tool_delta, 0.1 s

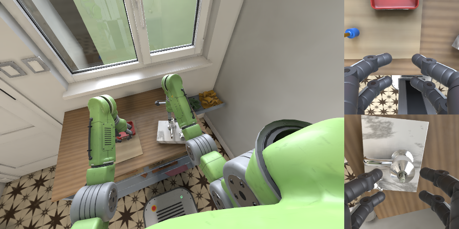R 0 625 450, 0 100 0, -10 0 100, 50, tips 18 -33 147, 18 33 147, -18 33 147, -18 -33 146. L -260 612 304, 0 100 0, 95 0 32, 26, tips 18 21 147, 18 -21 147, -18 -21 147, -18 21 147. Base. Camera 803, 0 80 59, 100 0 0

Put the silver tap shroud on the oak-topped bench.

R500501503500500500501t500500500i500500500m500501500r500500500 L501500500500500500499t500500500i500500500m500500500r500500500 B500500500
